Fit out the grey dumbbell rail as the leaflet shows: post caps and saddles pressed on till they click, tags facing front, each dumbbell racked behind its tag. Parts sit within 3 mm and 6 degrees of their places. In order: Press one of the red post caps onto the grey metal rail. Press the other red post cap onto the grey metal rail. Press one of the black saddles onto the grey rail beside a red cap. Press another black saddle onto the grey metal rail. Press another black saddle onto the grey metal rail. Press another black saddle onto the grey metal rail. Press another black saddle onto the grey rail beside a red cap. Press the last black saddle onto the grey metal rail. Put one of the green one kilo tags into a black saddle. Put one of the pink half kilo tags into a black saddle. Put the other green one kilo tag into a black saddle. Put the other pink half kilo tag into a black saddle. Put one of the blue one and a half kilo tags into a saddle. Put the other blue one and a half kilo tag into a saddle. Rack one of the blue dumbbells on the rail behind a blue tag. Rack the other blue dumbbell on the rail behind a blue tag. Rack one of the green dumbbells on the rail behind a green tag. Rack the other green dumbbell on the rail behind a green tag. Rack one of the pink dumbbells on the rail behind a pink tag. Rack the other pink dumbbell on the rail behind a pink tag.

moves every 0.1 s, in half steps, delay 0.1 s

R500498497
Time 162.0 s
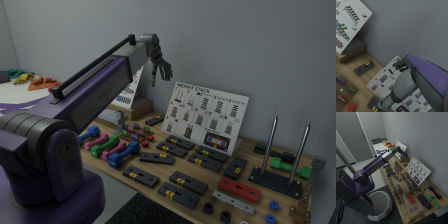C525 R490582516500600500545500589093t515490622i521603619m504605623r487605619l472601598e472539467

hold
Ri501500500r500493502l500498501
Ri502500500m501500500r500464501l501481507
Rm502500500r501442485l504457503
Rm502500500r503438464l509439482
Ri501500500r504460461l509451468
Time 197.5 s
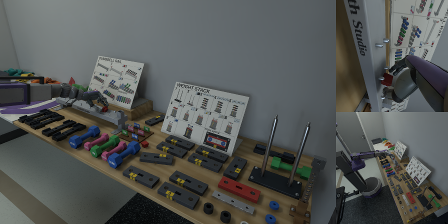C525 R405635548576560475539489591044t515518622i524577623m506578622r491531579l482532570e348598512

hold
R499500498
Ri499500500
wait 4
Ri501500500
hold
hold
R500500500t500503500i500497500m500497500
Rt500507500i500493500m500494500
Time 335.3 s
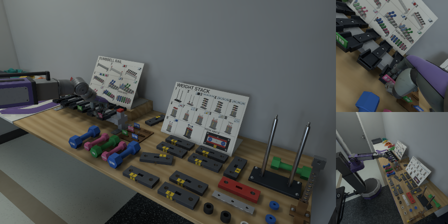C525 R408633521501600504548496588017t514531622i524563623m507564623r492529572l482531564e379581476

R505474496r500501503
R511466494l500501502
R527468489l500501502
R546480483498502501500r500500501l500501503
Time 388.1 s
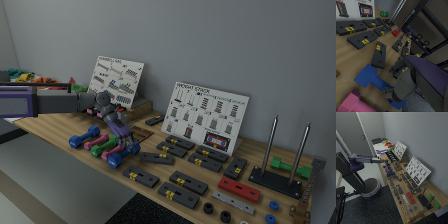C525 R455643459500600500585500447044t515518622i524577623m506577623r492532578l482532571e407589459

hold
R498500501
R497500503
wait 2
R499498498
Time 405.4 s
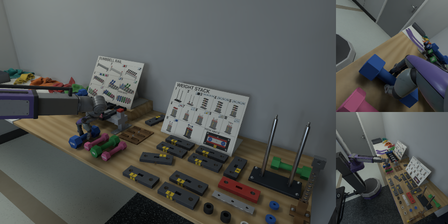C525 R393654497500600500411500546023t515527622i524565623m507565623r491531578l482532570e400599473

Rr500499496l502499496
Rt503527489r500499496l502500496
Ri498485496r500499496l501499496
Rr500499496l501499496
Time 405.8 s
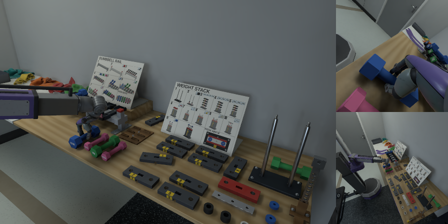C525 R394654497500600500411500546020t515529622i524564623m506564622r492530574l483531565e400599473

Rr500499496l500499496
R499496498
R499486498r500499496l500500498
R499474498r500499496l500501498
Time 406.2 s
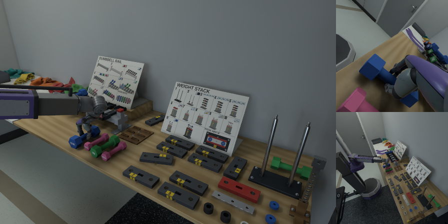C525 R394654497500600500411500546020t515529622i524564623m506564622r492529570l483530560e400599473

R499448498
R499422498r500500496
R498404501
R495384507502500499500
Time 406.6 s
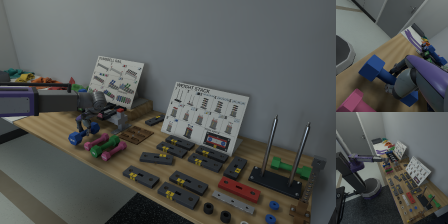C525 R394647497500600500411500546021t514528622i524564623m506564623r492528566l483531557e400592473

R482376522503502497500
R469378541506502495500
R455392565508502494500
R443400585512502493500
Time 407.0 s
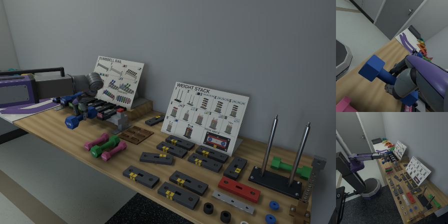C525 R391625501502600502412501547021t514528622i524564623m507564623r492528565l483531557e396574475

R430420601513502494500
R424444609515502496500
R423466614512502498500
R424482616
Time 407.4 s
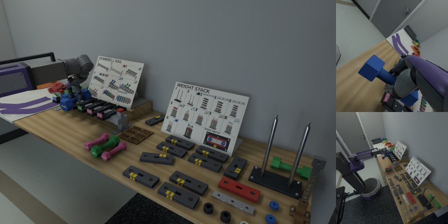C525 R378610521507599510412501548021t514528622i524564623m507564623r492528565l483531557e383561488

R427492616504504502500
R425496617504504505500
R427496616499504506500
R425496617497502505500
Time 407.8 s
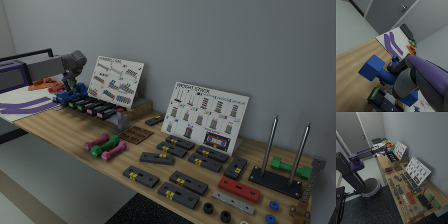C525 R363610545506599512413500550021t515528622i524564623m507564623r492528565l483531557e372561508

R427496616494502505500
R428496618494502505500
R427496619494504505500t504528488i497485496r500501498l501500500
R428500618494504505500
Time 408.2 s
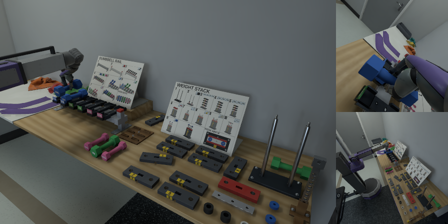C525 R348611570503600506414499551021t515528622i524564623m507564623r492528565l483531557e361562532

R435508604493504504500
R445520591494502502500
R461534566497502503500
R473544543
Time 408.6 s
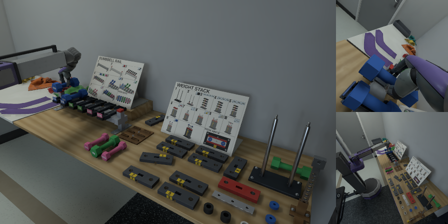C525 R334614591501600500415500553021t515528622i524564623m506564623r492529565l483531556e351564555

R488540520
R495524507
hold
R503494497
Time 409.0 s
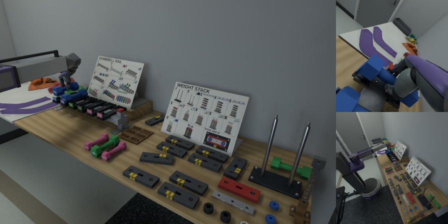C525 R330624598500600500415500553021t515528622i524564623m506564623r492529565l483531556e348573561

R503488497
hold
hold
hold
hold
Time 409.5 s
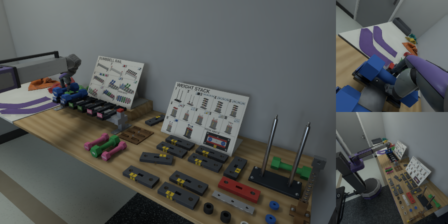C525 R330624598500600500415500553021t515528622i524564623m506564623r492529565l483531556e348573561

R502486496
hold
R502486496
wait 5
R500500497499500498500
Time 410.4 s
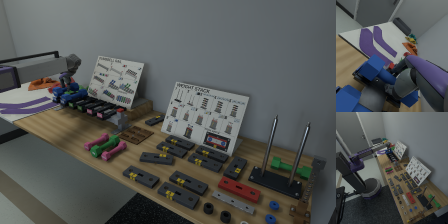C525 R330624597500600500415500553021t515528622i524564623m506564623r492529565l483531556e349573561

R500512500496500498500
R500520500
R500516497
R501510494
